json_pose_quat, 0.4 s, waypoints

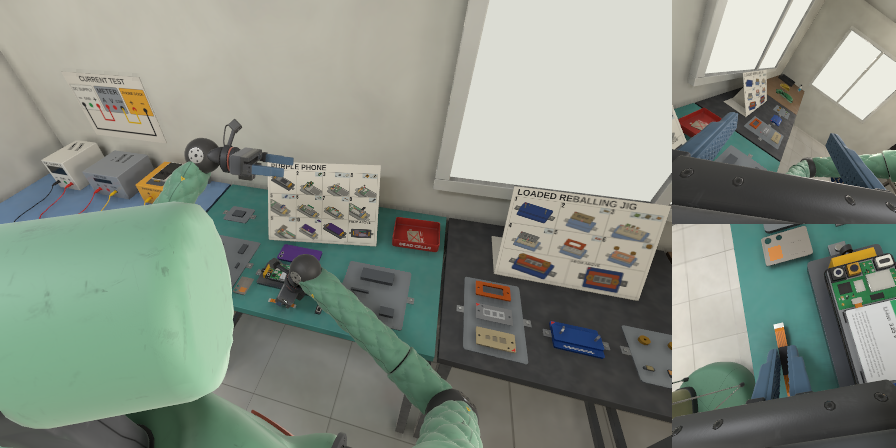R 581 220 25, -2 50 -87, 100 3 0, 11. L 688 189 465, 21 -97 -12, -91 -24 33, 110. Base. Camera 50 -183 916, 70 26 -67, 32 -95 -4
{"right": {"position": [0.581, 0.220, 0.025], "rotation": [0.185, -0.675, -0.692, -0.178], "gripper": 0.011}, "left": {"position": [0.688, 0.189, 0.465], "rotation": [0.495, 0.654, -0.366, 0.440], "gripper": 0.110}, "base": [0.000, 0.000, 0.000]}

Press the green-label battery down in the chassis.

{"right": {"position": [0.618, 0.221, 0.063], "rotation": [0.185, -0.674, -0.692, -0.179], "gripper": 0.000}}
